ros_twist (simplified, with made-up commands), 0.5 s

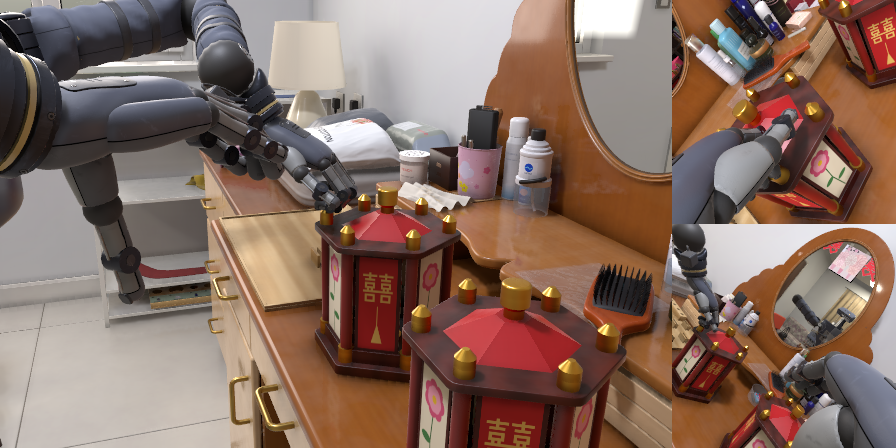R 399 -330 323, 34 37 -86, 58 64 50, 96, tips 15 -12 123, 21 106 124, 4 106 125, -13 107 122, -28 104 102. L 489 84 184, 3 -1 -100, -96 26 -3, 0, tips 64 -96 80, 23 -68 96, 4 -70 102, -13 -66 99, -31 -59 85. Base. Camera 464 -749 462, 7 94 -32, 100 -7 1

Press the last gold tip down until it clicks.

right_twist: {linear: {x: 0.000, y: 0.000, z: 0.000}, angular: {x: 0.00, y: 0.00, z: 0.00}}
right_gripper: {position: 0.096}
right_thumb: {thumb_x: 0.000, thumb_y: 0.000, thumb_z: 0.000}
right_index: {index_x: 0.000, index_y: 0.000, index_z: 0.000}
right_middle: {middle_x: 0.000, middle_y: 0.000, middle_z: 0.000}
right_ring: {ring_x: 0.000, ring_y: 0.000, ring_z: 0.000}
right_little: {little_x: 0.000, little_y: 0.000, little_z: 0.000}
left_twist: {linear: {x: -0.001, y: 0.001, z: -0.021}, angular: {x: 0.00, y: 0.00, z: 0.00}}
left_gripper: {position: 0.000}
left_thumb: {thumb_x: 0.000, thumb_y: 0.000, thumb_z: 0.000}
left_index: {index_x: -0.001, index_y: 0.002, index_z: -0.001}
left_middle: {middle_x: 0.002, middle_y: 0.002, middle_z: 0.002}
left_ring: {ring_x: 0.000, ring_y: 0.000, ring_z: 0.000}
left_little: {little_x: 0.000, little_y: 0.000, little_z: 0.000}
cmd_vel: {linear: {x: 0.000, y: 0.000}, angular: {z: 0.000}}
